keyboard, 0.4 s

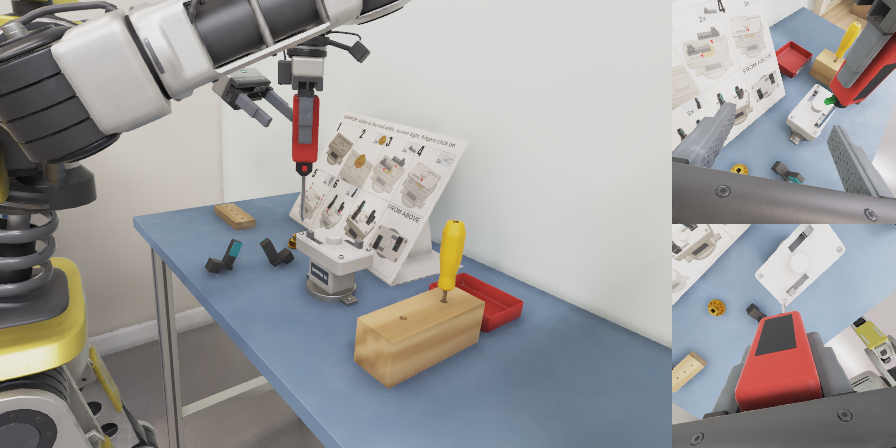R -45 131 780, 0 100 1, 11 1 -99, 42. L -104 124 906, 77 53 -35, -42 0 -91, 84. Base. Camera 1256, 2 35 94, 100 -6 0

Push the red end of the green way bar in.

R> a1 s1 x10
